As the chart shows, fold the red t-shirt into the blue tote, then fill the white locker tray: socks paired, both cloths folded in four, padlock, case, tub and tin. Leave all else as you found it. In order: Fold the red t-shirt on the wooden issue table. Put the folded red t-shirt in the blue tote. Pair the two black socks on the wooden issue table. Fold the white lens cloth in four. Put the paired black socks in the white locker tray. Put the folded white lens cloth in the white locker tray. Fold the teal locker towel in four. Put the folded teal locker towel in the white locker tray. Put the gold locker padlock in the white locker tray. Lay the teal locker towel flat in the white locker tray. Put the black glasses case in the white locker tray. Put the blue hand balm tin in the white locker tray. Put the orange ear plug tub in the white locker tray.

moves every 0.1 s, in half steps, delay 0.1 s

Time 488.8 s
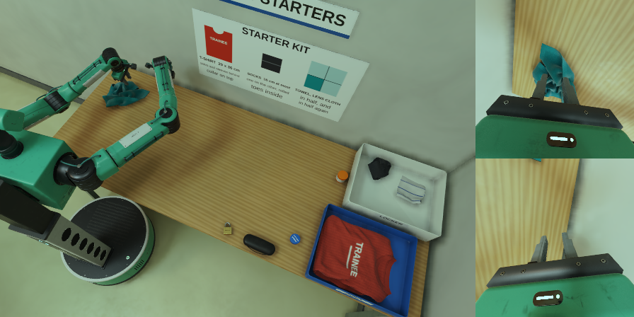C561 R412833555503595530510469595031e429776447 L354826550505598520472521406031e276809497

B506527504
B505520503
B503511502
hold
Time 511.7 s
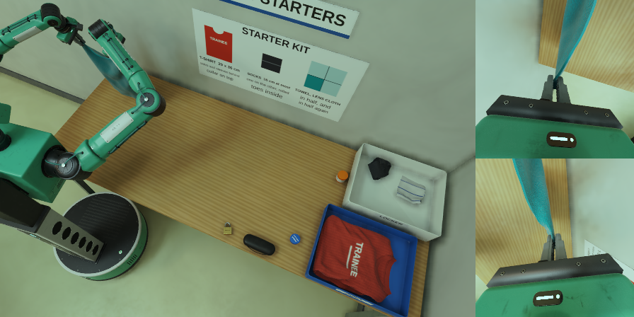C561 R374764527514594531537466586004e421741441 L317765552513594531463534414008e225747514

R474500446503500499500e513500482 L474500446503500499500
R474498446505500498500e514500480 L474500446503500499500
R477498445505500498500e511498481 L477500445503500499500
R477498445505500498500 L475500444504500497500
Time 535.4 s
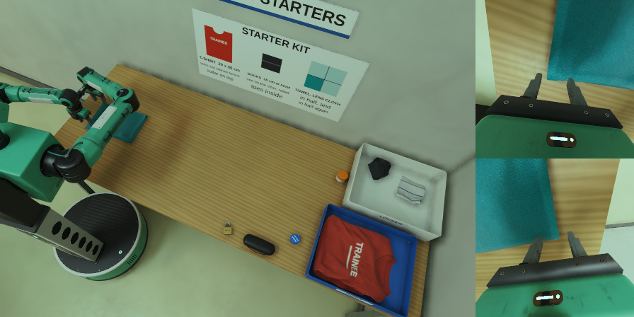C561 R309860539500600500406500533053e378784479 L296860501500600500594500467052e204809508

hold
R503508499499500497500 L501508498498500499500
R504518500500500496500 L500520500499500497500
R505532503498500495500 L499532502498500495500
R507540503498500495500e478516505 L499538502499500493500
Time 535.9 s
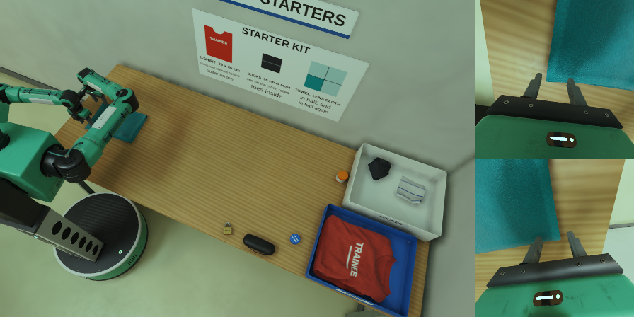C561 R310862539502600500406502533053e377785479 L296863501501600500594498467052e203811508

R507538503 L500538500498500495500
R504528502499500497500 L501530498
R501518498 L501518498
R502510496 L501510498
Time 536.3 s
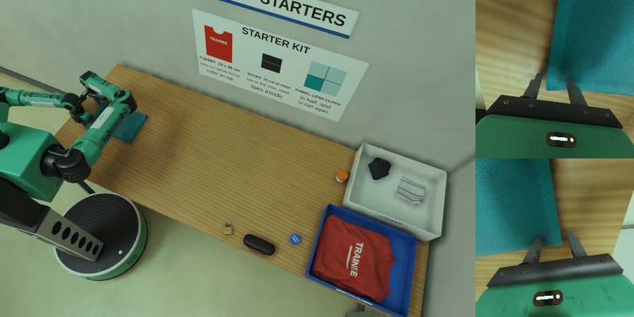C561 R311870540504600498406505533053e373788480 L296870501504600498594495467052e201814506

R502506496 L499508497
hold
hold
R504506497502500501495 L504506497499500502495
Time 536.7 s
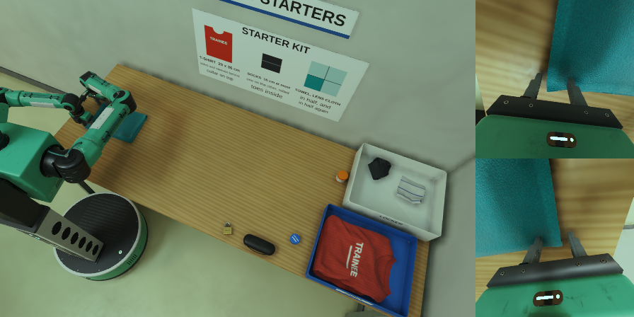C561 R311870540505600498406505533053e373789480 L296870501505600498594494467052e200815505

R506506496500500500488 L506506496500500500489
R509506495500500500500 L506506496
R509506495500500500492 L506506496500500500490
R511506494 L509506495500500500490
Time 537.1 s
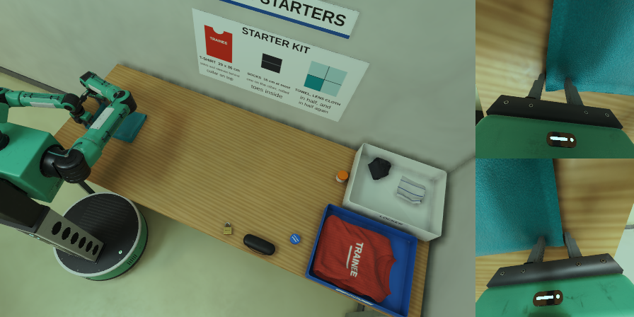C561 R312870540506600498406506533033e373789480 L297870501507600498594493467032e201815505

R511506494500500500493 L507506494499500502495
R511506494499500497500 L510506493500500500500
R511506494499500497496 L509508495500500500495
R511506494499500497500 L509506495499502497500
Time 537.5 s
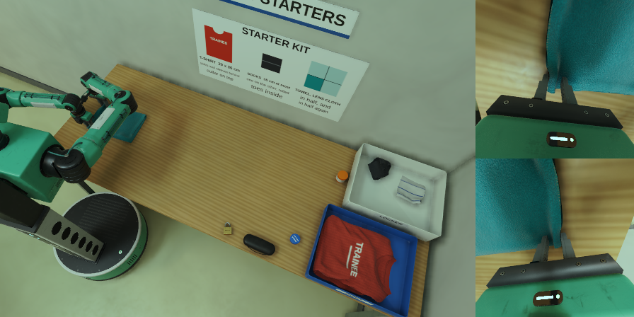C561 R313870539507600498406508533022e374788480 L299870500508600498594492467022e202816505

R509506495499500497500 L507506494
hold
R506506496
hold
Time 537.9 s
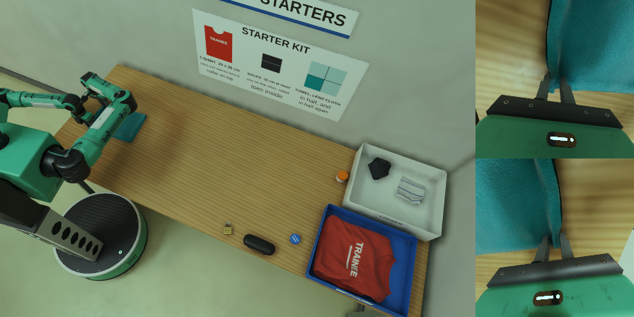C561 R314870539509600497406509532022e374788480 L300870500509600497594491467021e202816505

hold
R506504496499502497493 L504506495498500499494
R509504495497502496490 L507504494497500496490
R511504494498500495500 L509504495498500495500
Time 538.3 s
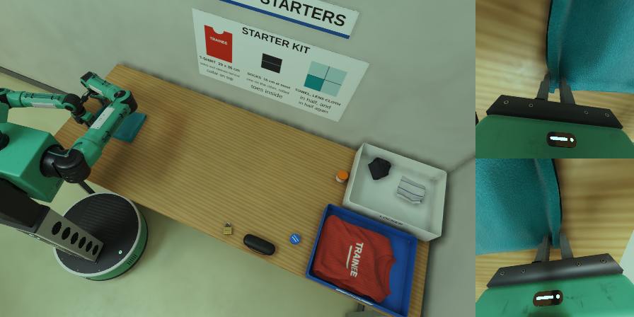C561 R315870538510599497406511533014e374788480 L300870500510599497594489467014e202816505

R509504495499500493493 L507506494498500495493
R509504495498500490493 L507506494497500492493
R509506495495500491495 L507508494495500491495
R506504496496500494495 L506508496496500494495
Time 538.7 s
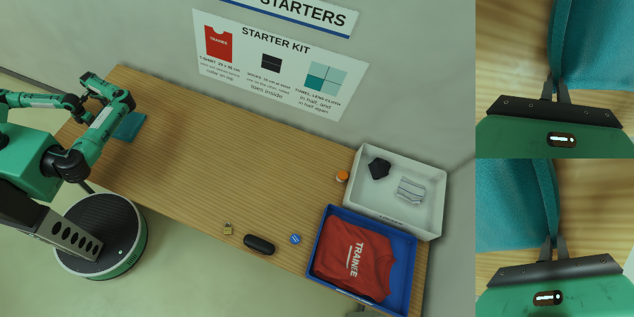C561 R316870538515599495407516533010e372787480 L301869500515599495593484467008e200817504

R505504498499500497495
hold
hold
L502508496
hold
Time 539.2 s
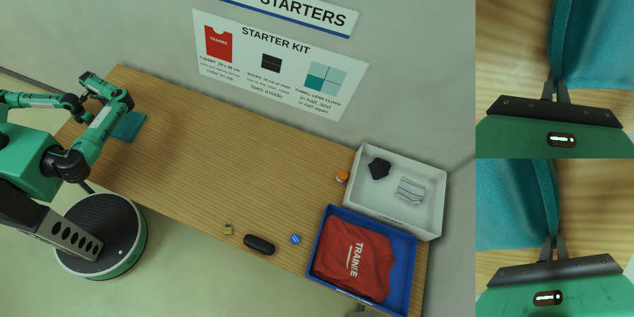C561 R316870538517598494407518532009e371787481 L302869499517598494593482467008e199817504

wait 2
R506498496503500504500 L504502495502500505500
R509492495505500509500 L507494494503500508500
R512480497506500516500 L510484493506500516500
R515470496506500520500 L512474492506500520500
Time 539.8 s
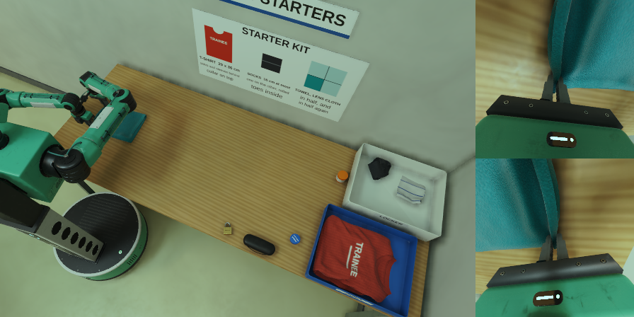C561 R317868537513599496406514532008e373787480 L302868499514599496593486467007e201817504

R515462496510500522500e558486480 L514466493507500523500
R513460495510502522500e556484480 L514462493508500521500
R514460493507502519500 L515462492509500518500
R519464491505500513500 L518466491507500514500e552474516
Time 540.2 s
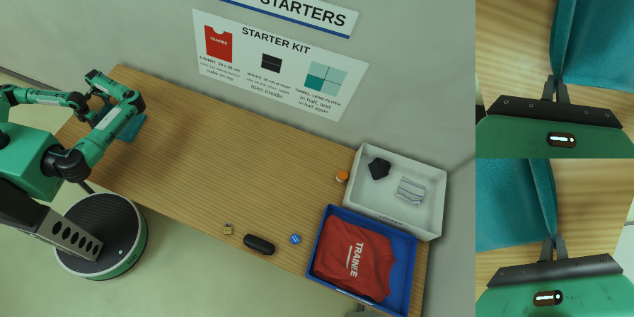C561 R320861537498600501406498533008e385784476 L305861498499600501594501467007e212813509

R523466493504500511500 L522466490504500511500
R524466491503500508500 L525468489502500510500
R524468491503500508500 L525468489503500508500e544468514
R524468491504500506500 L525468489504500506500e543448518
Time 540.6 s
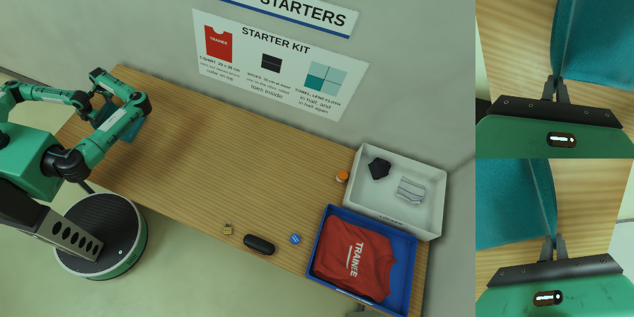C561 R324854535492600504406491533008e394781472 L310855496491600503594509467007e222808511

R527470490504500506500 L525470489504500506500e543440518
R527472490504500506500 L527474488501500507500e544444514
R532480488503500508500 L528480487501500507500e548462507
R532484488503500508500 L533484487503500508500e550474501
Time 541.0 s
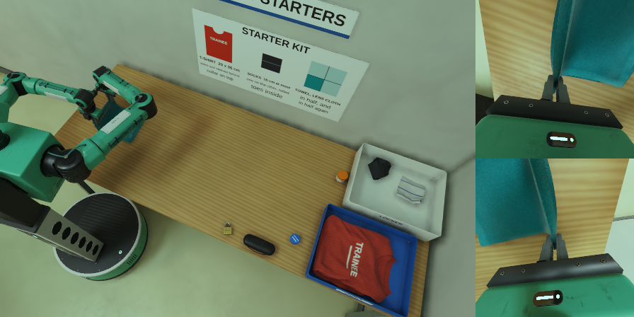C561 R330849534487599506407486533008e401779468 L315849495487599505593514467007e231797515

R535486487503500508500 L534488485504500506500e554472499
R535488487505500509500 L536488484504500506500e554464499
R535490487505500509500 L534490485503500508500e553470496
R533492487503500508500 L534490485503500508500e550484492
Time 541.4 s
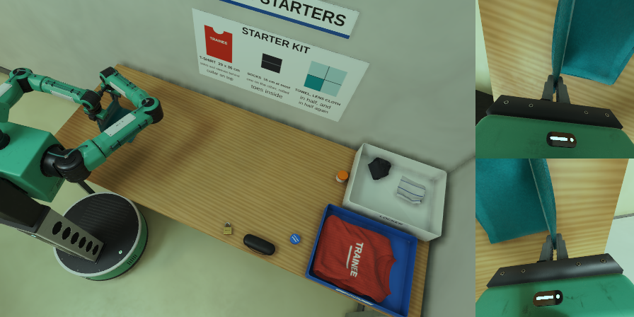C561 R337847531482598508407480532008e409779462 L323847492482598508593519468007e242790515

R532496488503500508500 L534496485502500505500e549490490
R532502488505500509500 L533504487502500505500e549480490
R534510489505500509500 L531512486504500506500e550476488
R532514488505500509500 L529514485503500508500e549486485
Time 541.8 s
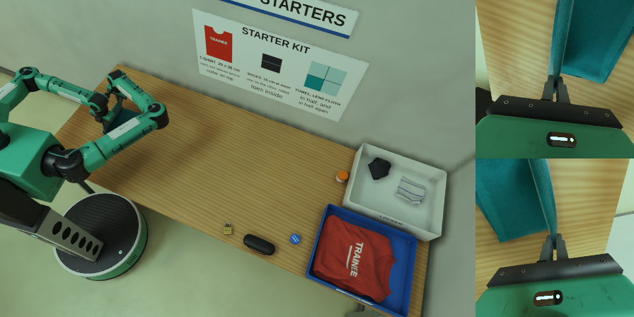C561 R344847529476597510409474532008e416780455 L330847489478597509592524468007e253786513

R532516488505500509500 L531516486503500508500e548498483
R532516488505500509500 L531516486502500505500
R532516488505500509500 L528516487502500505500
R529514489505500509500 L526516486504500506500
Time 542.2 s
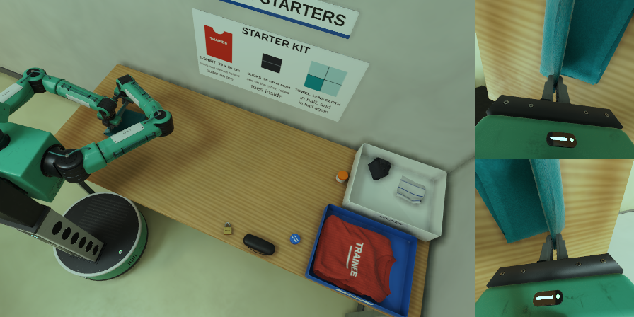C561 R351850526470595513411468531008e422783448 L337850487473596511591529469007e263784509

R521510492504500506500 L521512488502500505500
R514506493503500504500 L515508492
R505502498 L504502495501502503500
L499500497
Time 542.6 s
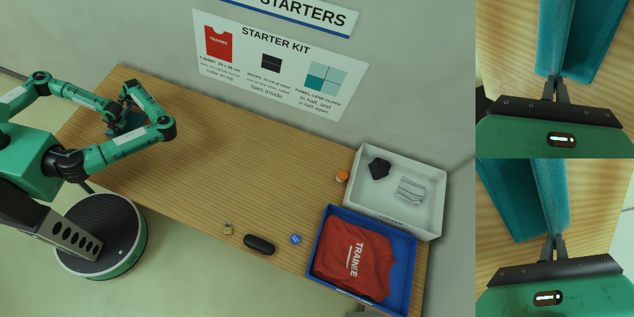C561 R356853524466593514412464530008e426786442 L342853485471595512590532469007e269786506

hold
hold
R501500498501500503500 L499502497
R504504497503500504500 L504506497
R509512495502502505500 L509512495501500503500
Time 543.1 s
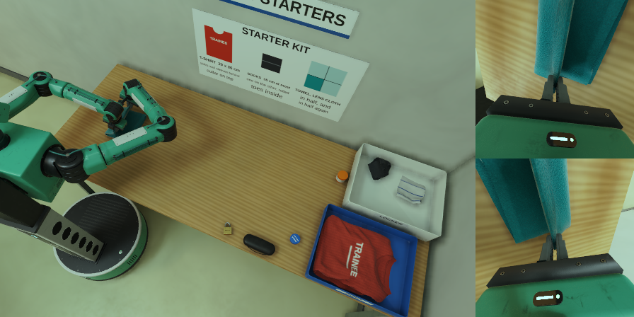C561 R356853524466593514412463530008e426786441 L342853485470595513589533469007e270786505

R514516493504500506500 L514516493502500505500
R518518491504500506500 L517520492502500505500
R518518491504500506500 L519520493502500505500
R515520492504500506500 L519520493504500506500
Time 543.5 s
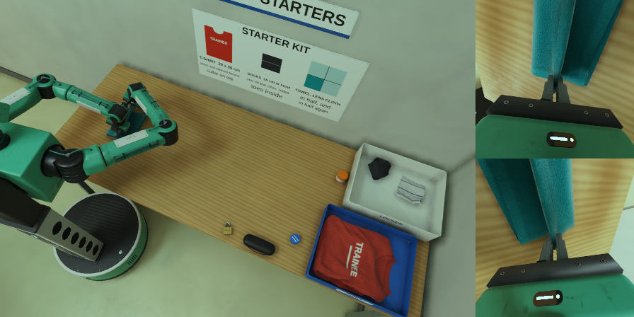C561 R359856523463591516414459530008e429788438 L345856484468594514588535469007e275788503

R517520492504500506500 L518520495504500506500
R516522490503500508500 L518520495502500505500
R515522492 L516522494502500505500
R515522492502500505500e505506489 L513522495
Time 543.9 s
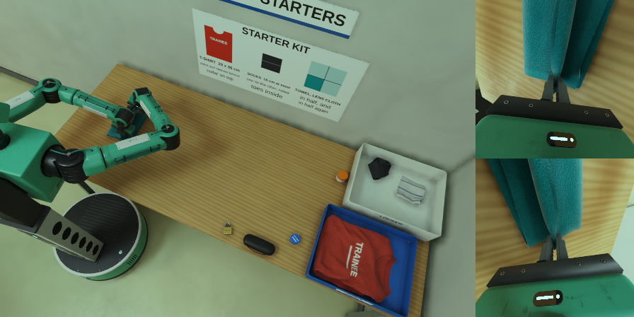C561 R363861521458589518415455528008e430792433 L350861483464592515587539470007e281791498

R512520492e504504491 L513520495503500504500
R510514493503500504500e502510492 L510514498
R504510495 L506510496
L501506498
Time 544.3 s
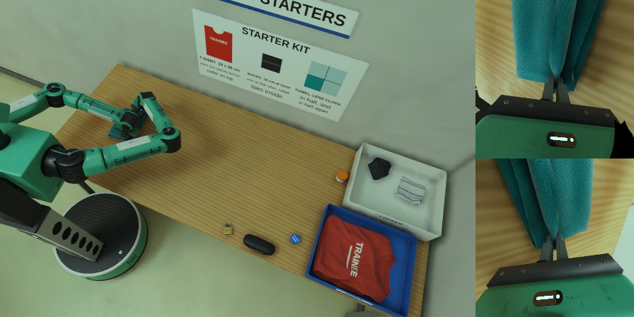C561 R366866520456588519417452528008e431793431 L353865483461591516586542471007e286793494

hold
L498498499
hold
hold
hold
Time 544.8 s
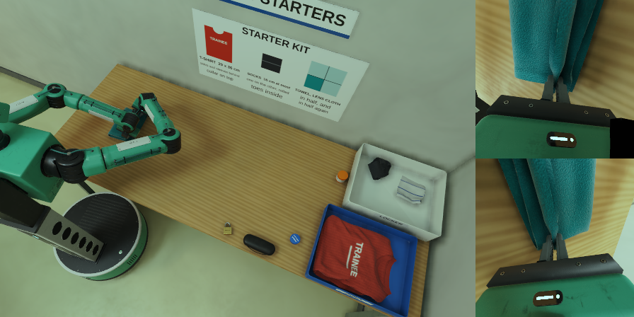C561 R367866520456588519417452528008e432793430 L353866483461591517586542471007e286793493

R498498499500500500503 L498498499500500500504
R496496498 L496496498
R496494500500500500507 L496494500500500500508
R496492500
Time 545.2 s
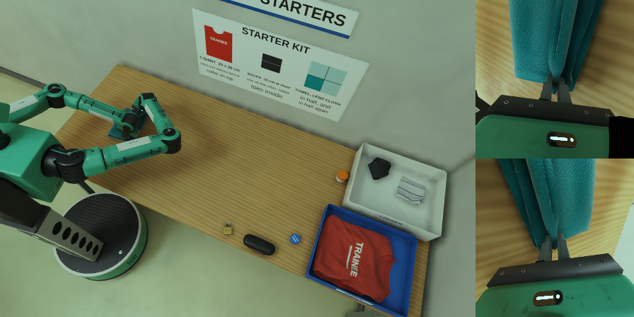C561 R367866520456588519417452528019e432793430 L353866482461591516586542471019e286793493

R496494498500500500504 L496494500501500498503
R502494496 L502494496500500496500
R508492493 L508492493497500492500
R516490490 L516492490495500491500
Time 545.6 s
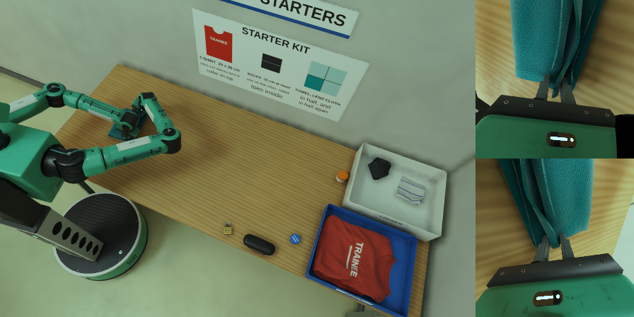C561 R367865520455588519417452528023e432793430 L354865482463591516587540470022e285793494

R521490488 L520492490494500489500
R524492487 L523492489493500486500e499496502
R523492489 L521490488494500484500
R519488491499502497500 L517486488495500487500
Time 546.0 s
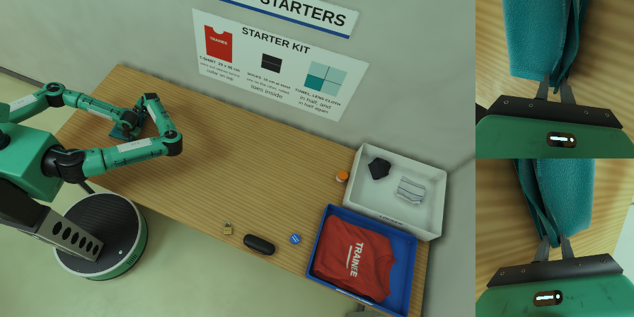C561 R372864518455588519417452528023e434792427 L358864480471595512590531469022e285793494

R515480496496506494508 L510482489496500489503
R508470506492512489500 L493472492497500492500
R500458513487516485508 L476462495498500495504
R493452519483518483500 L466456497
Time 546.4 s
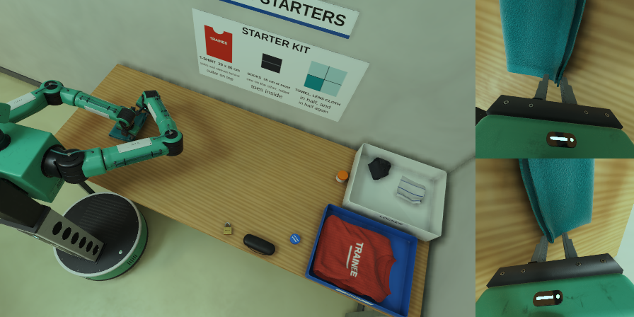C561 R375859518461590518417457535037e435790426 L359859479478597510592524468029e283791496

R491452520483518483503e482460549 L464458497
R493460515487516485500e484466539 L470466497
R496470509490512489500 L479474497
R498484504 L490484498
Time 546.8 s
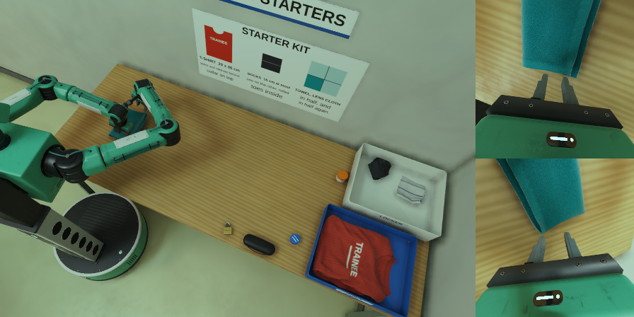C561 R374851522473596512418471549040e432782434 L353852479479597510592523468029e277788501

hold
hold
L496500498
R496498498
hold
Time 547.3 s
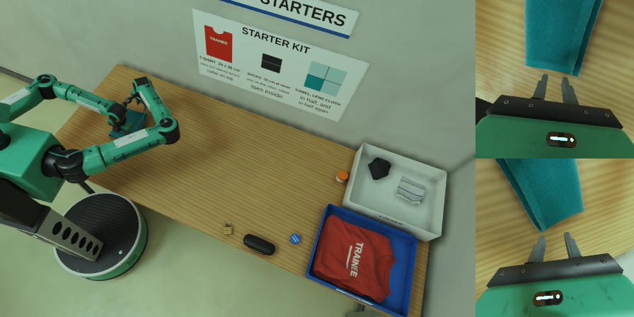C561 R374849522475596511418473550040e431781436 L353851478478597509592524468029e276787502

R495498497 L496498498
R495498497 L496498500
hold
R496498498
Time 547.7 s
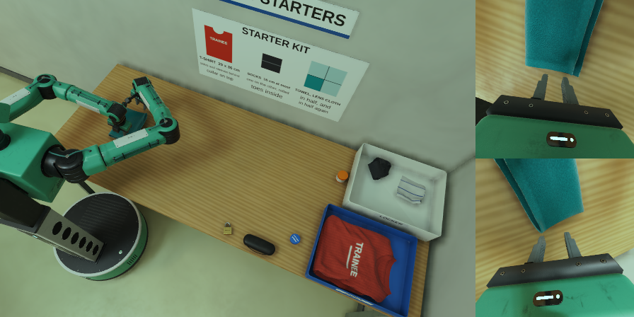C561 R374849522475596511418473550040e431781436 L352851478478597509592524468029e276787502

hold
hold
R496498500498506499500 L487494500500498500503
R493498501496510498503 L471490504499496497505
R489498499495518496500 L451484510497494492500e449494529
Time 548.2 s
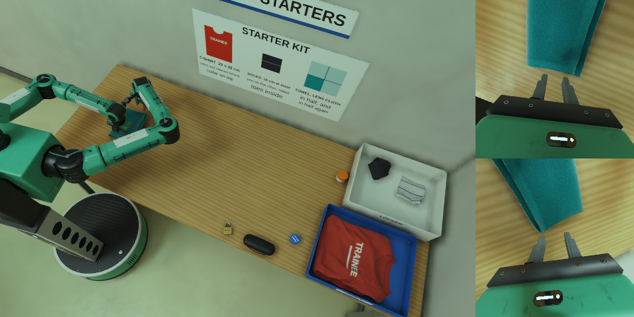C561 R373850522475596511419473553040e431781436 L351850479478597509592524469034e275787503

R485498500494524495503 L438478515498494490504e428492537
R483498499492528494500 L431474516496492489500e419494537
R485498500491528496500 L428476517496492489503e416496534
R487496500493528497500 L428476517496490489500e413494530
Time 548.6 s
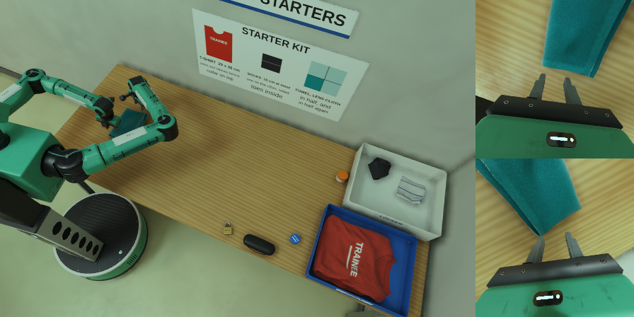C561 R371850522481598510429479567044e429780439 L338846482485599506595516473041e261786510

R487496500493528497503 L428474517498490490503
R486498498492530494500 L429474515496492489500
R486500498492530494500 L430474518495492491504
R483498499491528496500 L428476517495492491500
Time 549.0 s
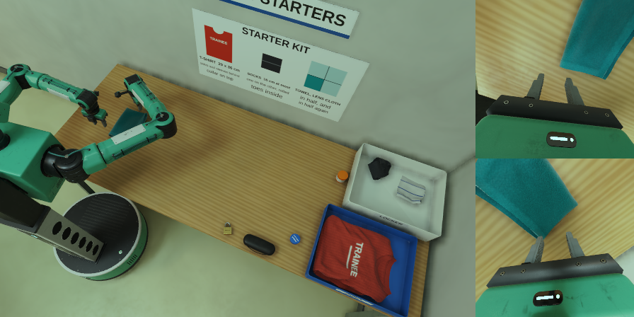C561 R369850523486599508444485582047e427779442 L324841486493600503597508479048e242785515

R485498500491528496504 L430476518498490490503
R487500500491530496500 L432478514497490492500
R487502499493530497500 L436480514496492494503
R487504499493530497500 L440484514497492496500
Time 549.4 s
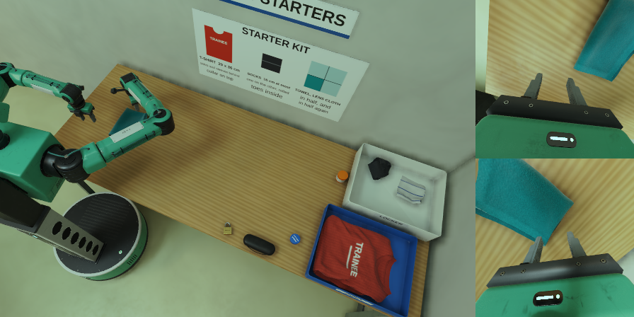C561 R366850523490599504463492592051e424779446 L310837490499600500599501485054e223784517

R488508497493530497503 L446490512501490498503
R488510497493530497500 L450492512500490500500e450490494
R490510498493530497500e485502517 L450492512500490500503
R490510498493532497500e485498517 L450490512500490500500
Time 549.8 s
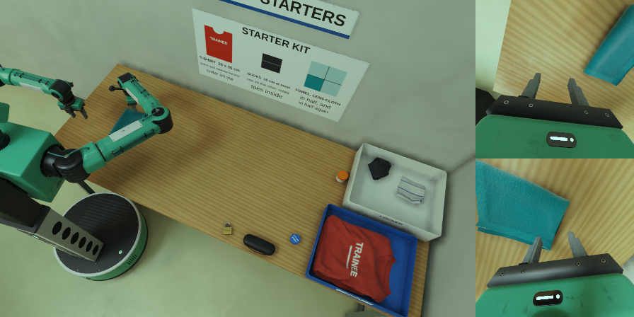C561 R364852523493600501483498599054e422779449 L299835493500600500600500492060e210783516

R488508497493532497504 L449492509500492500503
R488510497493530497500 L451492510499492502500
R490510498492530498500 L451492510499490502503
R490510498492530498500 L451492510500490500500
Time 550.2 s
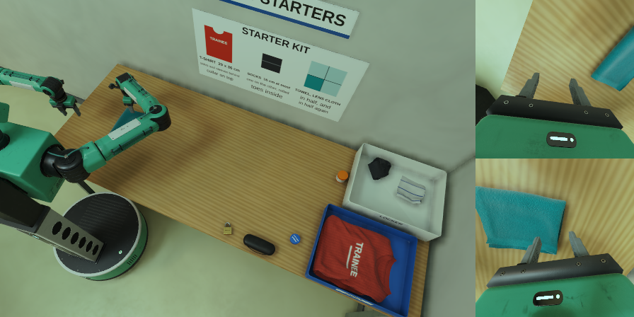C561 R362854523496600497506503600058e419779452 L288833496500600500600500498066e198782514

R490510498493532497503 L450492512500490500503
R488508497493530497500 L451492510500492500500
R491508496495528497500 L454492509502492501500
R493506497496522498500 L464494507502494501500
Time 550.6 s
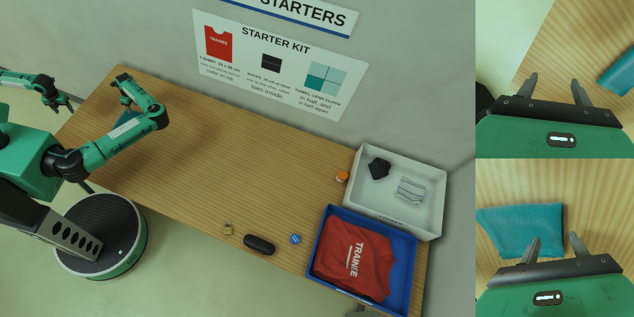C561 R360857522497600493528508596061e417781454 L278832499501600500600499505069e187781510

R495504497496516498500 L476494504500494500500
R498502499498508499500 L488496501
hold
hold
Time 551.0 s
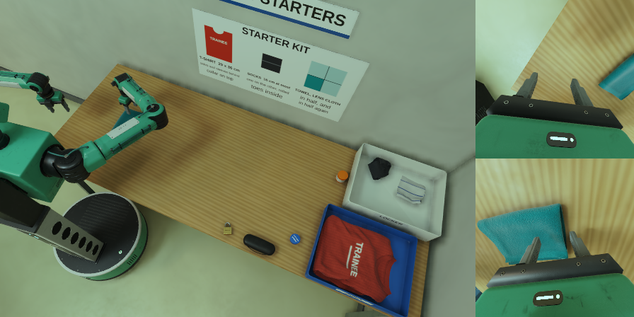C561 R359858522497600491538509592061e415782456 L274831500501600500600499509069e181780508

hold
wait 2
R502496496 L503498499
hold
hold
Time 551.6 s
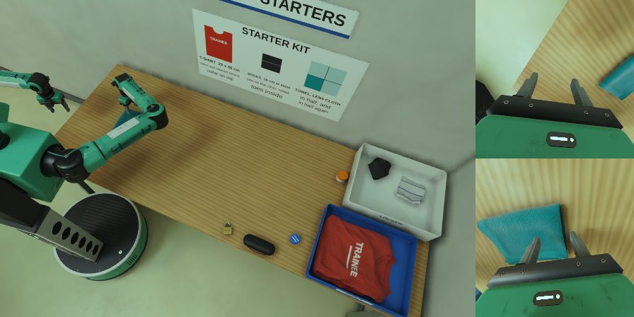C561 R359858522497600491537509592061e416782455 L274831500501600500600499508069e181780508

R501498498
hold
R501500498
R501506498
R502516496e496504503
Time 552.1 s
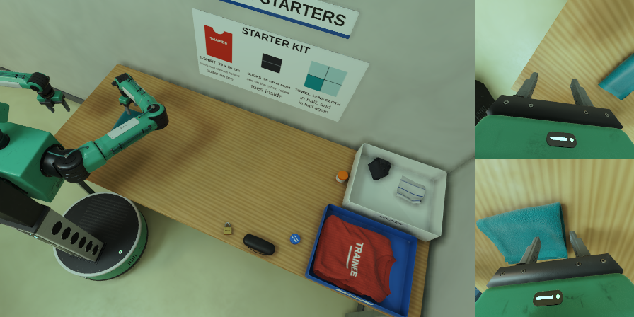C561 R360858522497600491537509592061e416782455 L274831500501600500600499508069e181780508

R504528495e497508501
R507536494
R505536494
R503530495
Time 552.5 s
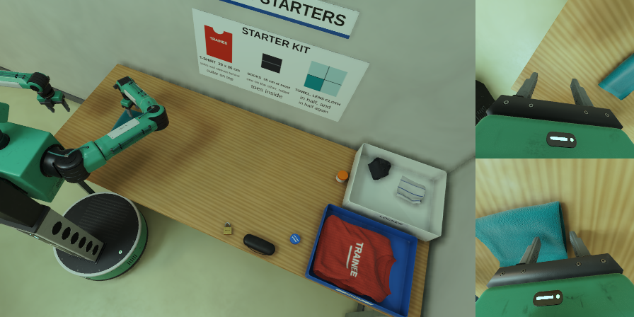C561 R361864522497600491537509592061e416784455 L274831500501600500600499508069e181780508

R501522498
R499518497
R499514497
R501510498
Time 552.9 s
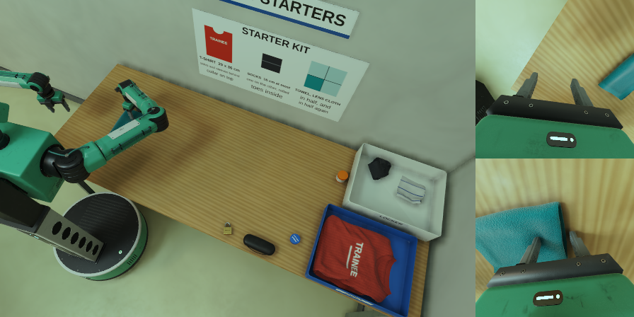C561 R361869521497600491537509592061e415787455 L274831500501600500600499508069e181780508

hold
hold
R498506495500502500494
R497506492500502500487
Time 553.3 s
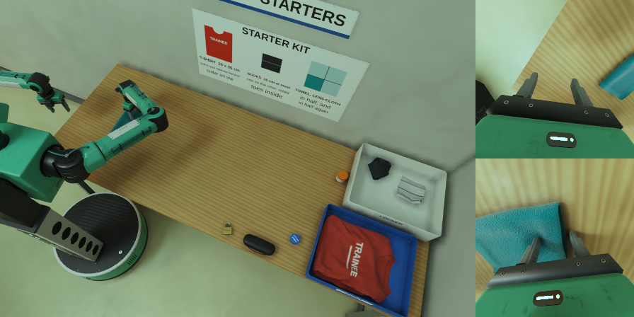C561 R361869521496599491537510592061e415787455 L274831500501600500600499508069e181780508

R496506489497500501500
R497506492497500501490 L501498498
R496506489
R498506490498500499495
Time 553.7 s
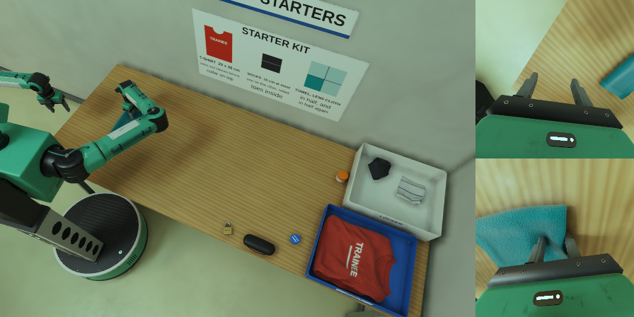C561 R360869520495599488538513592038e415788455 L274831500501600500600499508069e181780508

R497506488497500501500
R497506488495500502492
R497506488495500502500
R496506489495500502500
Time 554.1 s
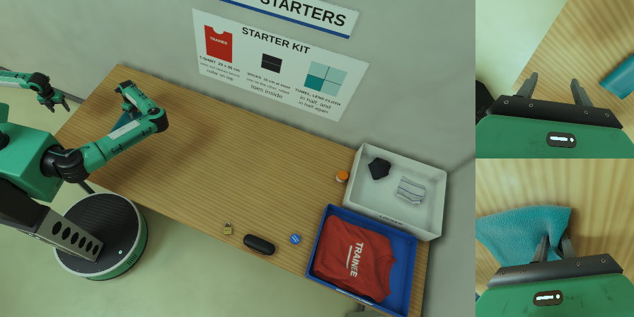C561 R359869518494599485538516591026e415788455 L274831500501600500600499508069e181780508

R498506490
hold
hold
hold
hold
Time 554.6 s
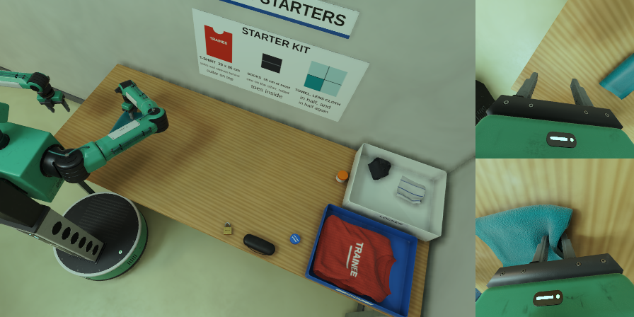C561 R359869518493598484538517591026e415788455 L274831500501600500600499508069e181780508

R499506493495500502494
R496504489492500503490
R497504488489500504500
R497506488488498503491
R497506488487500505500
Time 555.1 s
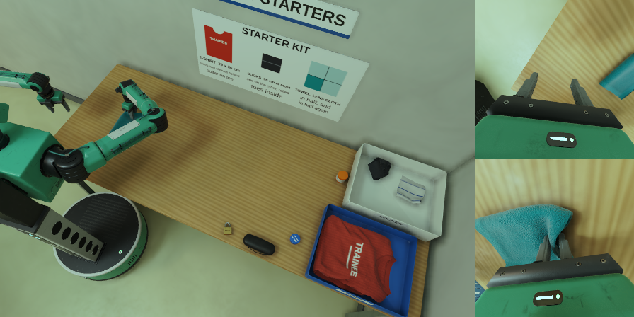C561 R359869517491598480537522590017e414789455 L274831500501600500600499508069e181780508

R497506488489500504494
R497506488492500503494
R499506488496500500495
R500506491498500499495
